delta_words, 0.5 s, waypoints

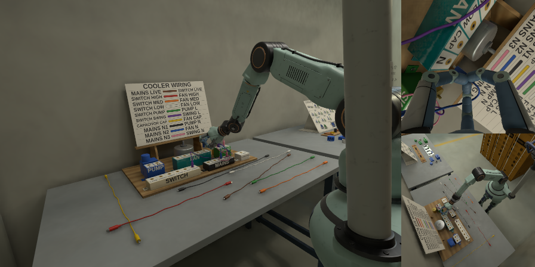R -2 297 1104, -65 49 58, -37 -87 32, 0, tips 0 -9 130, 8 1 135, -8 2 134. Base. Camera 1227, -1 22 98, 100 6 0

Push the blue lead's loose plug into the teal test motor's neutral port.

R right 1 down 12 near 1 tipnear 2 tipleft 1 open 4t500509494i478492481m521491482 B500500500
